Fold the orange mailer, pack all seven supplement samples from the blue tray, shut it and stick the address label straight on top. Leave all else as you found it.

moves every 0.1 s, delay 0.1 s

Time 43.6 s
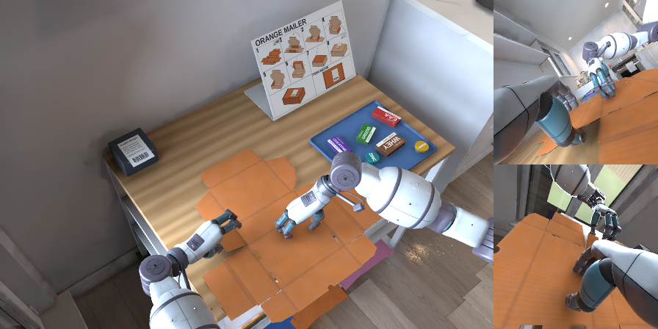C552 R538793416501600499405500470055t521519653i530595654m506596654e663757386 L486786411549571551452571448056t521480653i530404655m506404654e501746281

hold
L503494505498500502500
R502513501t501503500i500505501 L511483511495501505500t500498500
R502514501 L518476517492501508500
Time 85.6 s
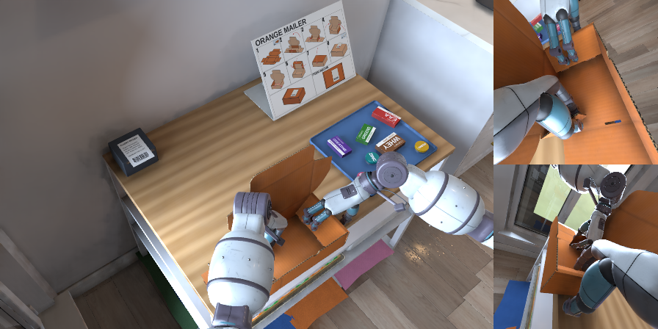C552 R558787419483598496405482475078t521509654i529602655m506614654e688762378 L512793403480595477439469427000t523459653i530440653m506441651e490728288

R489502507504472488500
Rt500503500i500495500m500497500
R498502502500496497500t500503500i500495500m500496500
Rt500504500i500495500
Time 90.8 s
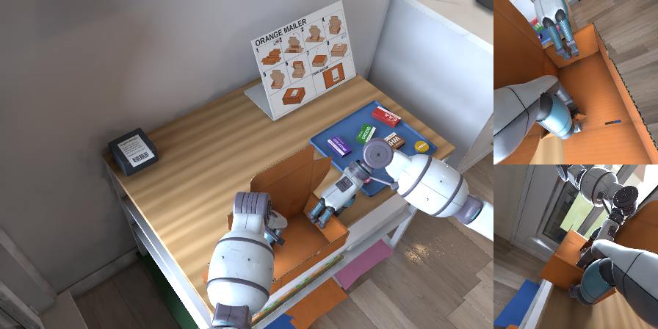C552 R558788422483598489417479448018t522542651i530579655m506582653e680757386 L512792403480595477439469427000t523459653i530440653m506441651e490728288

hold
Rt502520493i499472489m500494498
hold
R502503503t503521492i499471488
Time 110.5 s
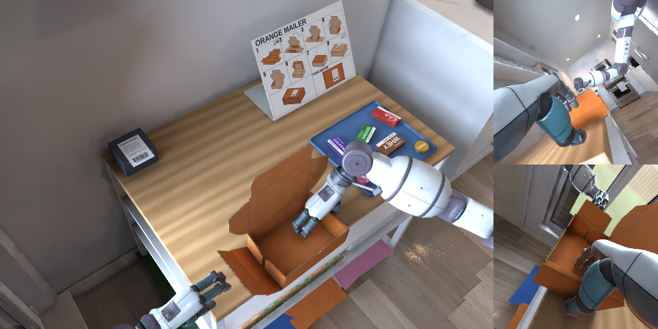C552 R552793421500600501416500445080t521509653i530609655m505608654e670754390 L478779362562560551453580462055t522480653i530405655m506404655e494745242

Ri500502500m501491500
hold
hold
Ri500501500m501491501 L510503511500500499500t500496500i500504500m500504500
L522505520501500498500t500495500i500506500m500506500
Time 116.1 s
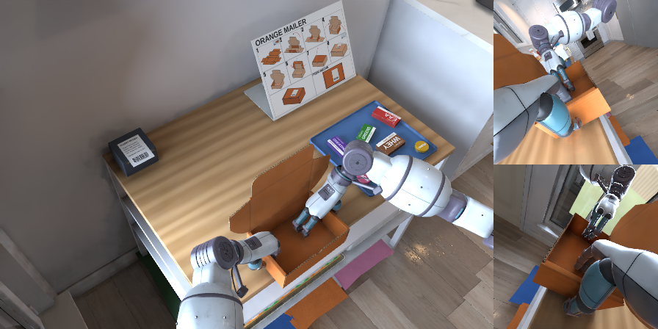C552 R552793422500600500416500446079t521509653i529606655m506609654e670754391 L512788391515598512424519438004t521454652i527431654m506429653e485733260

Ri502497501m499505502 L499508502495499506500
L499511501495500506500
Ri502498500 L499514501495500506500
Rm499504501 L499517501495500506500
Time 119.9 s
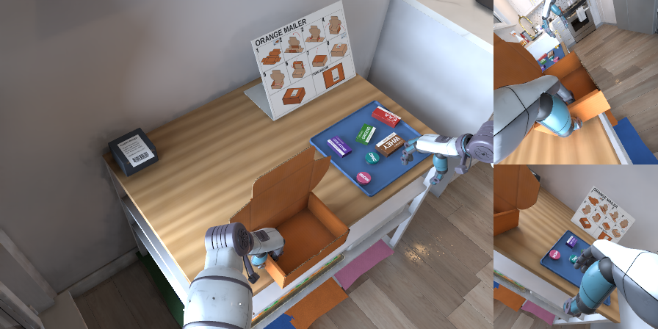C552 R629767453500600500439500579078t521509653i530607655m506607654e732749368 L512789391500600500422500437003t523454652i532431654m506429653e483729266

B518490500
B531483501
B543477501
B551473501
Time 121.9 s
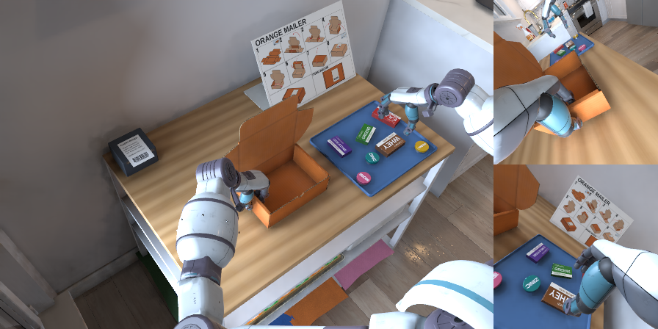C552 R621767502500600500438500579078t521509653i530607655m506607654e724749418 L504789439500600500423500437004t523454652i532431654m506429653e476729314

L500501501
hold
hold
hold
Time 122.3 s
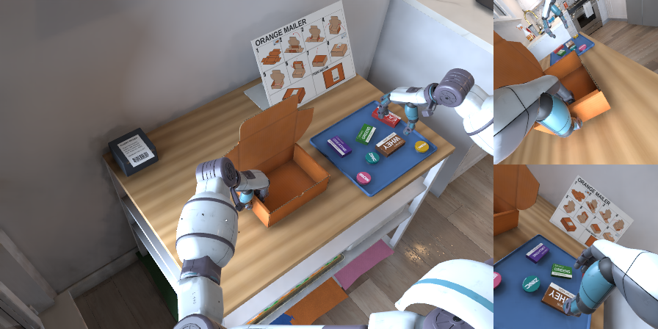C552 R621767502500600500438500579078t521509653i530607655m506607654e724749418 L504789440500600500423500437004t523454652i532431654m506429654e476729314

R503518500 Lt502477491i498513494m500507496
R505535500 L500500499t500493498i499504499m500502499
R507545500500500500500 Lt500501500i500499500m500499500
R507540500 L500500500
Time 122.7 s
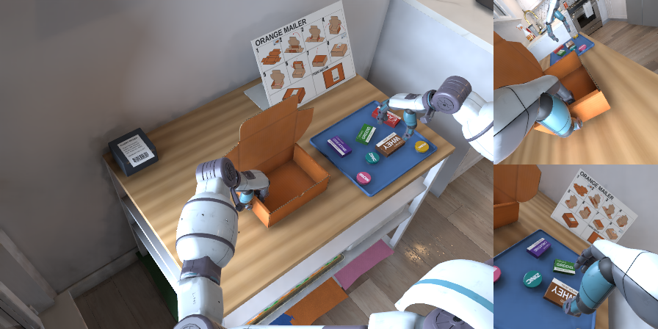C552 R622778502500600499438501579078t521509653i530607655m506607654e725751413 L504789439500600500423500437006t523455653i532430654m506428654e476729314

R505526500 Li501500500m500499500
Lt500500499i500499500m500499500
Lt500502500i500497500m500497500
Lt500508500i500492500m500493500
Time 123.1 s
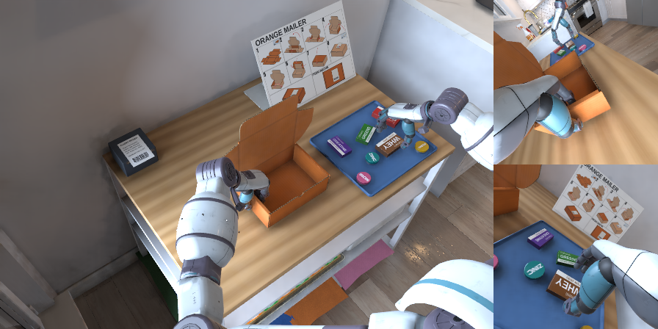C552 R624784503500600500438500579078t521509653i530607655m506607654e725753410 L504788439500600500423500437009t523457652i532429654m506427654e476729314

Lt499512500i499487500m500490500
L500500500t499512501i498487501m500488501
L500499499t499511501i498488501m500488501
R500499500 L501499498t500511500i499489500m500489500
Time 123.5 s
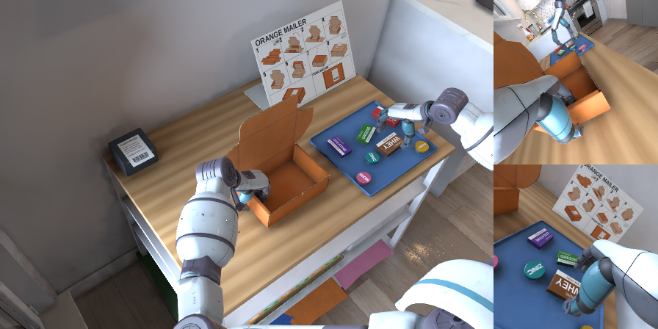C552 R624784502500600500438500579078t521509653i530607655m506607654e725753410 L504788439500600500423500437038t521471653i530413655m506413655e476728314

L501499498t500509500i500491500m500491500
Li500495500m500495500
hold
hold
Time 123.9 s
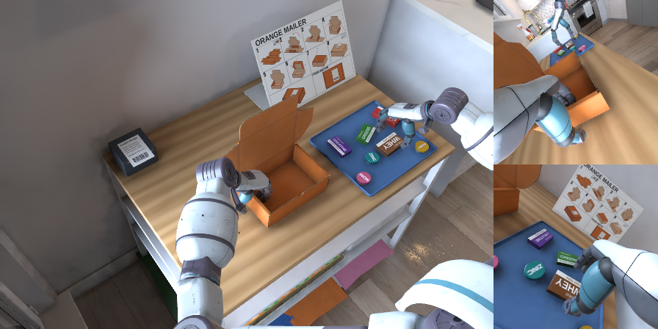C552 R624784502500600500438500579078t521509653i530607655m506607654e725753410 L504788439500600500423500437055t521479653i530405655m506404654e476728314

R500507498t500502500i500499500m500499500
R500514497t500505500i500496500m500495500
R500519498t500505500 L500499500
R500517500t500505500i500496500m500495500
R500513500t500504500i500496500m500495500 L500499500
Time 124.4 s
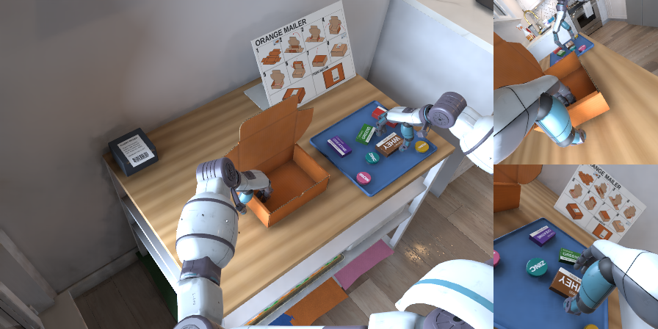C552 R624789502500600500438500579071t521512653i530604655m506603654e725754408 L504788439500600500423500437055t521479653i530405655m506404654e476728314

R500508500t500504500i500495500m500495500 L501497500
R500503500t500504500i500495500m500495500 L501481499500499500500
Rt500504500i500495500m500495500 L500463499500498500500
Rt500504500i500495500m500495500 L498455498501497499500
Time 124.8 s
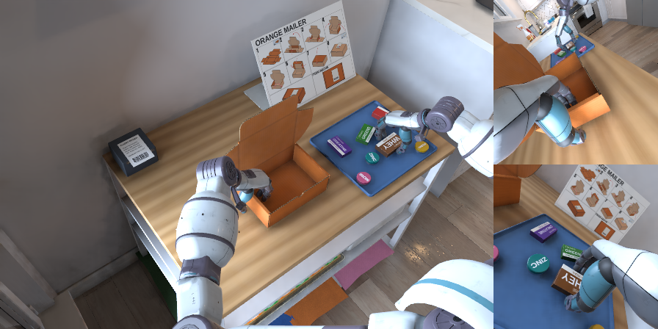C552 R624792502500600500438500579060t522517653i530598655m506597655e725755407 L504782439500600500423500436055t521479653i530405655m506404654e474726313

Rt500504500i500495500m500495500 L494457495503497497500
Rt500504500i500494500m500495500 L483462488506497493500
Rt500499500i500494500m500499500 L472467482509498489500e492492466
Rt499501500i500499500 L465472480511498487500e495495463
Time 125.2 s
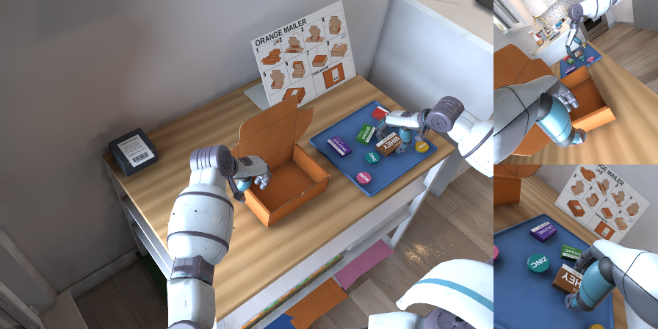C552 R624792502500600500438500579053t522519653i530593655m506592655e725755407 L502767437504600505426506433055t521479653i530405655m506404654e471722308

Rt500508499i500496499m500498499 L465475482511498488500e498498467
Rt501517498i500492498m500495499 L478485489507499492500e500500480
Rt502521497i500488497m500493498
Rt501519497
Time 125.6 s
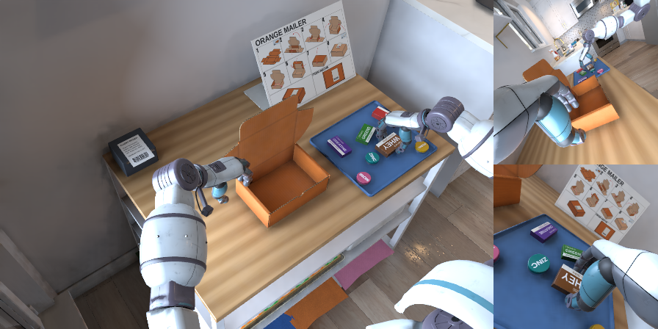C552 R624792502500600500438500579051t521520653i530591655m506592654e725755407 L490756430519596519430526434055t521479653i530405655m506404654e470721295

Rt501520497i500487498m500492498 L500501501
hold
hold
hold
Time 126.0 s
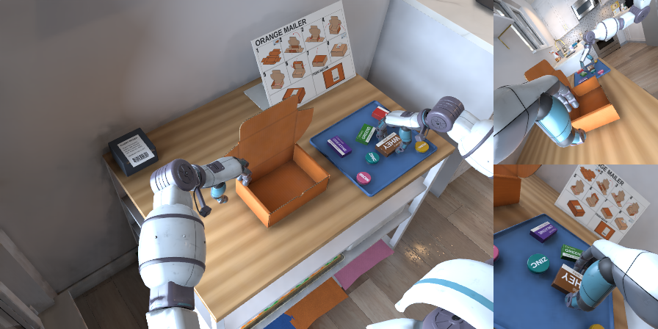C552 R624792502500600500438500579049t522521653i530590655m506591654e725755407 L489756430519596519430527434055t521479653i530405655m506404654e470721295

L500501500
hold
hold
hold
R500485500 L483491494505499495500
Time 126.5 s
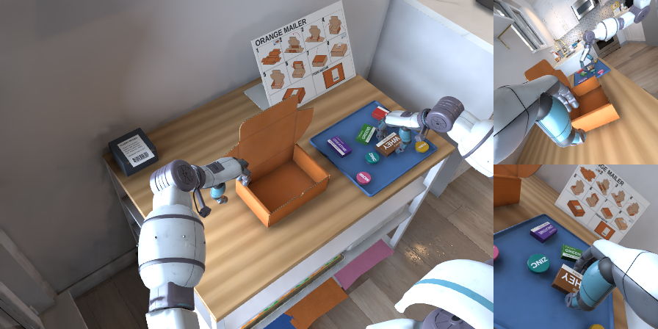C552 R624792502500600500438500579049t522521653i530590655m506591654e725755407 L489757430519596519430527434055t521479653i530405655m506404654e470721295

R498471499 L467481488510498490500
R487464493 L457477484512498487500
R474470485 L460480485511498488500
R461479480 L474488491507499492500
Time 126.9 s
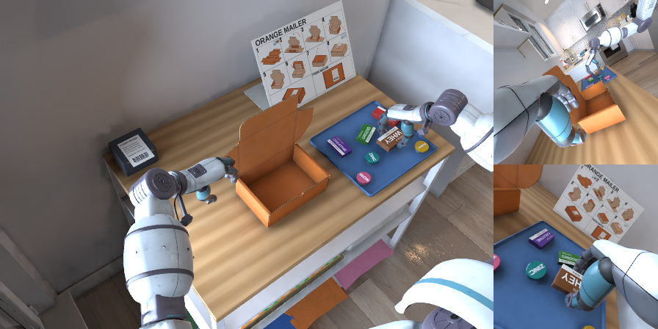C552 R622783501500600500438500579049t522521653i530590655m506591654e725753410 L479750427529591529435542436055t521479653i530405655m506404654e470722290

R454486477500501500500
R450490474
R449489474e458519508
R449489474
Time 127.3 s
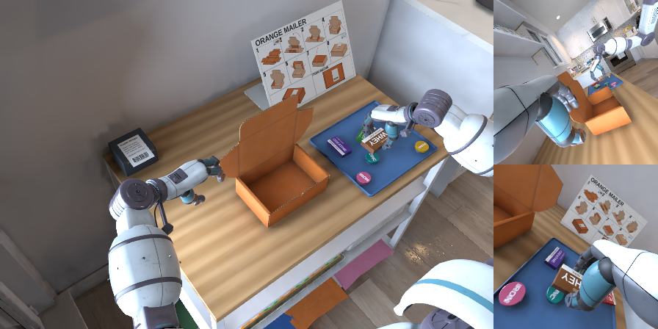C552 R604776492500600500439500579049t522521653i530590655m506591654e713758415 L473747425536587535439550439055t521479653i530405655m506404654e471723288

R449490473
R449489473500501500500
R449490474
R448493476
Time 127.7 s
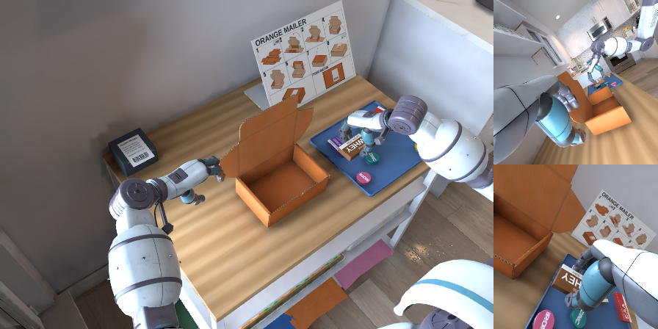C552 R583771481500600501440500580049t522521653i530590655m506591654e694765418 L473747425535587535439550438055t521479653i530405655m506404654e471723288

R447496477
R447498478499500500500
R447498478499501501500 L499500500501500500500
R447501476500501501500
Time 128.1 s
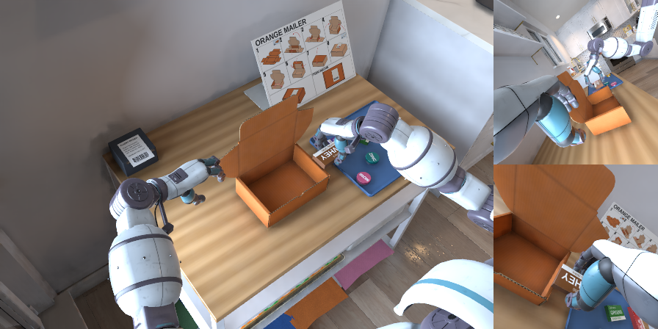C552 R561769471501600500440500580049t522521653i530590655m506591654e673768419 L473747425535587535439550438055t521479653i530405655m506404654e471723288

R450506475
R460515482
R471525490t502520497
R486536497e500505489 L501500500
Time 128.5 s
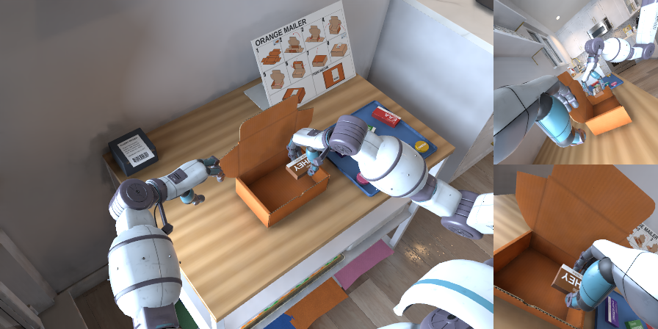C552 R540772462500600500441500581049t522521653i530590655m506591654e655771417 L473747425535586536439550439055t521479653i530405655m506404654e471723288

R496542499e511506488
R502538501e514506489
R502530500e510505491
R501516501e506503495
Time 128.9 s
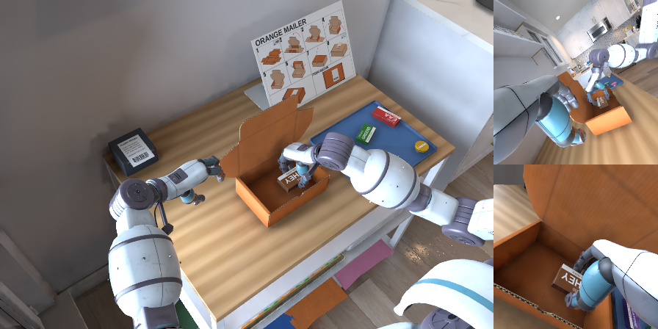C552 R536787461501600500441501581049t522521653i530590655m506591654e656773412 L473747425535586536439550439055t521479653i530405655m506404654e471723288

Re503501498
hold
hold
hold
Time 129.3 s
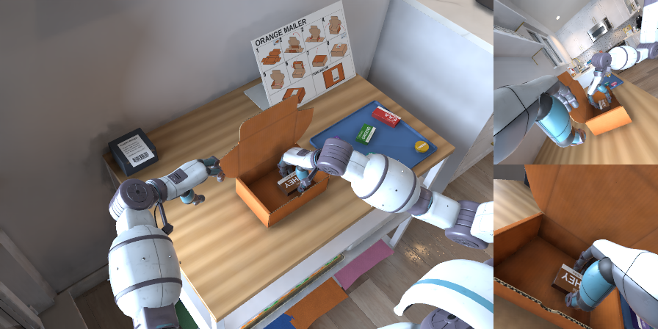C552 R536791461500600500441500581049t522521653i530590655m506591654e658774411 L473747425535586536439550439055t521479653i530405655m506404654e471723288

hold
L501500500
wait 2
R500500500
hold
Rt502515498i499491498m500495499
R500502500t500505500i500497500m500498500
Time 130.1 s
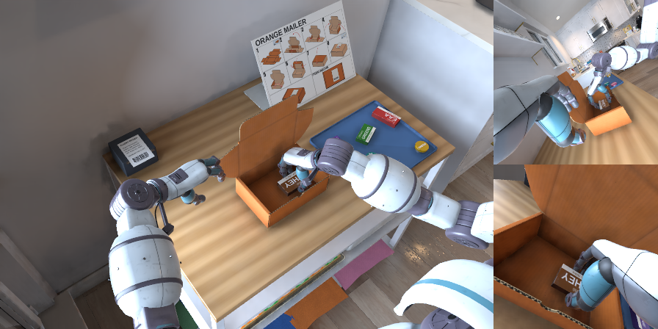C552 R537791461500600500441500581049t522521653i530590655m506591654e658774411 L473747425535586536439550439055t521479653i530405655m506404654e471724288

R500504500t500499500i500501500m500501500
hold
Ri500501500m500501500
R500499500t500499500m500501500
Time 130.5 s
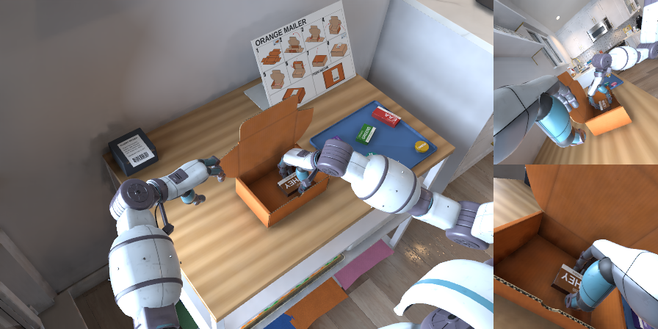C552 R537792461500600500441500581054t522519653i530592655m506592655e658774410 L473747425535586536439550439055t521479653i530405655m506404654e471724288

Rt500498500i500503500m500503500
R500497500t500494500i500509500m500508500
R500492500t500493500i500510500m500509500
R500478500t499496500
R500464499t499500500i500502500
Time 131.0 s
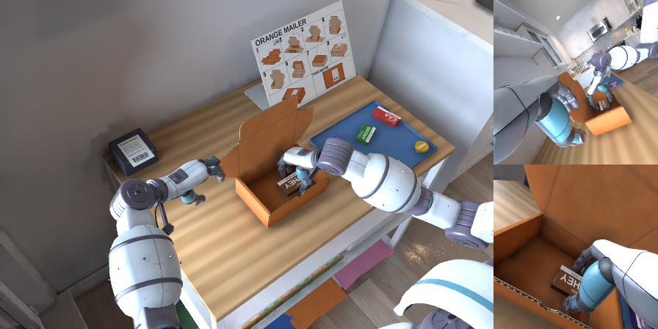C552 R537790461500600500441500581068t522513654i530601655m506601655e658774411 L473747425535586536439550439055t521479653i530405655m506404654e471724288

R502453497
R508453498 L500501500
R527466510500497499500e515490518
R547483525500493499500e541489520
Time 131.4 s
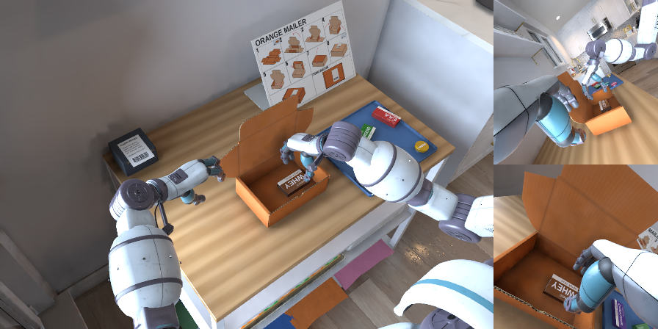C552 R541771462500600501439499580068t521513654i530602655m506602655e656770417 L473747425536586536439550439055t521479653i530405655m506404654e471724288

R556494537499491499500e555488519
R555500542499491500500e555487516
R552502544499492500500
R551505544500492500500
